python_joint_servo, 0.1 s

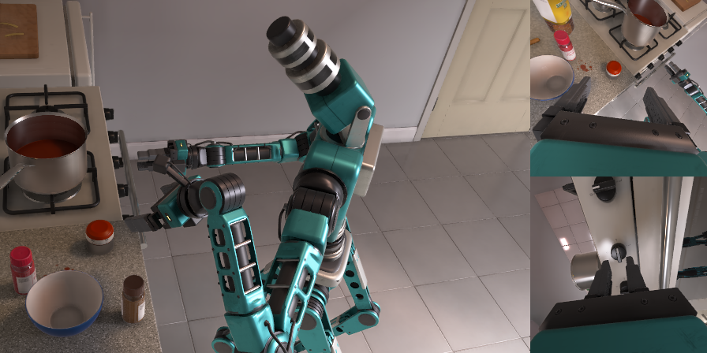R joints 15 27 -37 96 -20 -2 -39, 555 -78 833, 83 55 0, -1 1 -100, 28. L joints -5 70 58 133 -83 95 22, 341 354 1112, 70 -26 -66, -26 -96 10, 94. Torso joints 139. Camera 17 1126 1910, 12 -76 -63, -95 -28 15
right.servo_j([0.256, 0.474, -0.643, 1.671, -0.349, -0.040, -0.684])
right.gripper.move(0.028)
left.servo_j([-0.090, 1.217, 1.011, 2.330, -1.444, 1.656, 0.381])
left.gripper.move(0.094)
torso.move(0.139)

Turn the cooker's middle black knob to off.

right.servo_j([0.281, 0.459, -0.655, 1.643, -0.348, -0.039, -0.684])
left.servo_j([-0.091, 1.217, 1.010, 2.329, -1.445, 1.655, 0.380])
